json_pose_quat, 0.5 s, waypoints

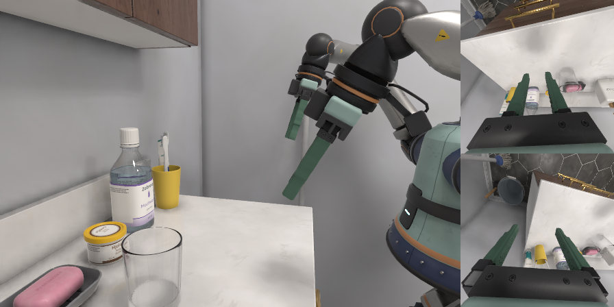R 434 6 186, 26 15 -95, -15 98 11, 80. L 409 360 158, 45 -15 -88, 13 99 -10, 34. Camera 396 789 285, 24 -95 -19, -97 -25 1
{"right": {"position": [0.434, 0.006, 0.186], "rotation": [0.136, -0.068, 0.986, 0.064], "gripper": 0.080}, "left": {"position": [0.409, 0.360, 0.158], "rotation": [0.235, 0.053, 0.968, -0.066], "gripper": 0.034}}

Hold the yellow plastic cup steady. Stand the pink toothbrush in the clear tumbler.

{"right": {"position": [0.540, 0.038, 0.142], "rotation": [0.315, -0.136, 0.932, 0.117]}, "left": {"position": [0.417, 0.332, 0.133], "rotation": [0.484, 0.112, 0.856, -0.142]}}
